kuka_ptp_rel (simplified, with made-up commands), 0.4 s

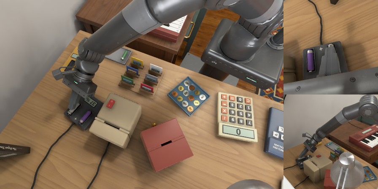R joints 24 49 -29 92 102 45 64, 666 -449 55, 76 -6 -65, -7 -100 0, 0. Camera 703 -129 633, -34 -19 -92, -51 86 1

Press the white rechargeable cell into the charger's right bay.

PTP_REL {A1 0.41, A2 1.25, A3 0.71, A4 0.29, A5 1.87, A6 -0.06, A7 -2.20}
